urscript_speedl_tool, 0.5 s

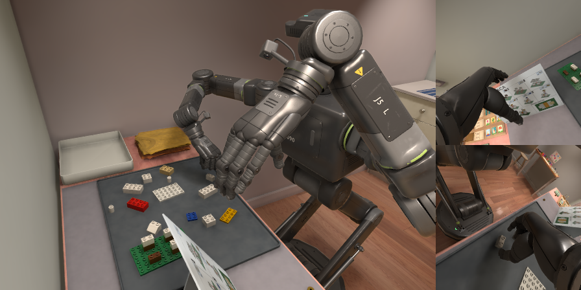R -12 605 903, -1 100 0, 81 0 -58, 33, tips 15 14 124, 15 80 125, 6 44 74, -10 40 66, -21 40 59. L 61 260 382, 0 100 0, 84 0 54, 96, tips 15 12 123, 21 -106 124, 4 -106 125, -13 -107 122, -28 -104 102. Base. Camera 656, 1 48 88, 100 -2 0

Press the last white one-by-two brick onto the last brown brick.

speedl(in_tool([-0.002, 0.001, 0.046, 0.00, 0.02, 0.00]), a=5) # right
rq_move(200) # right
set_thumb([0.000, 0.016, 0.000]) # right
set_index([0.000, -0.019, 0.000]) # right
set_middle([0.000, 0.000, 0.000]) # right
set_ring([0.000, 0.000, 0.000]) # right
set_little([0.000, 0.000, 0.000]) # right
speedl(in_tool([0.000, 0.000, 0.000, 0.00, 0.00, 0.00]), a=5) # left
rq_move(0) # left
set_thumb([0.000, 0.000, 0.000]) # left
set_index([0.000, 0.000, 0.000]) # left
set_middle([0.000, 0.000, 0.000]) # left
set_ring([0.000, 0.000, 0.000]) # left
set_little([0.000, 0.000, 0.000]) # left
set_base([0.000, 0.000, 0.000])
